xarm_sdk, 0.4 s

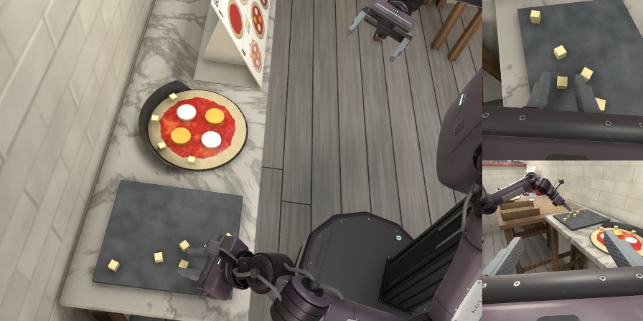R 339 -195 214, 24 97 -7, 97 -23 10, 110. L 536 427 58, 74 -1 -67, -2 -100 0, 32. Base. Camera 410 675 905, 12 -52 -85, -93 -36 9
right.set_servo_cartesian([339.3, -195.2, 213.8, 125.2, -83.1, 131.2])
right.set_gripper_position(850)
left.set_servo_cartesian([535.6, 427.0, 57.7, 179.9, -47.9, -0.9])
left.set_gripper_position(249)
base.move(0.0, 0.0, 0.0)

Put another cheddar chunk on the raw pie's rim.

right.set_servo_cartesian([339.4, -195.1, 213.7, 124.7, -83.0, 131.7])
left.set_servo_cartesian([542.7, 427.4, 31.1, 179.9, -47.8, -0.2])
left.set_gripper_position(141)
base.move(-0.1, 0.1, 0.0)
